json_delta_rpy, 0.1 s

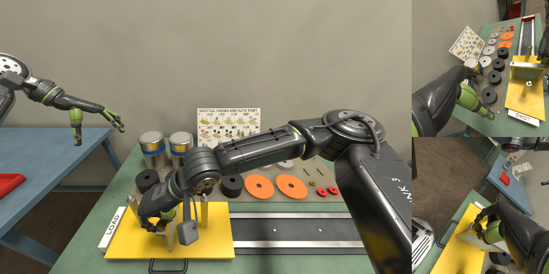R 278 120 227, -1 3 -100, -1 100 3, 6, tips 4 32 124, 26 61 126, 6 45 69, -10 42 62, -21 41 56. L 474 337 373, -19 -15 -97, -64 77 0, 96, tips 15 12 123, 21 -106 124, 4 -106 125, -13 -107 122, -28 -104 102. Base. Head 0 34. Camera 111 3 617, 82 0 -57, 0 -100 0

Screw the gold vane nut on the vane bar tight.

{"right": {"grip": 0.00, "thumb": {"thumb_x": 2.2, "thumb_y": -0.1, "thumb_z": -0.2}}}
